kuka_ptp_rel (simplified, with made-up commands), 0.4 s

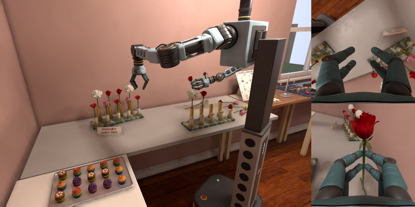R joints 4 59 -53 107 -111 -12 -135, 446 -145 1032, 72 63 -30, 70 -66 29, 2, tips 19 -7 131, 19 11 131, -19 10 131, -19 -8 131. L joints 53 64 -52 89 -106 93 55, 491 398 1135, 0 0 -100, 81 59 0, 35, tips 18 25 131, 19 -26 131, -19 -26 131, -19 26 131. Torso joints 931. Base. Camera -356 1134 1442, 65 -67 -35, -72 -69 -3

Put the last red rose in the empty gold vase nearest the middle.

R: PTP_REL {A1 -16.47, A2 -1.42, A3 1.76, A4 13.45, A5 7.36, A6 -16.37, A7 -13.25}
R: GRIP(0.0)
L: PTP_REL {A1 0.05, A2 -0.07, A3 -0.02, A4 -0.10, A5 -0.03, A6 0.03, A7 -0.03}
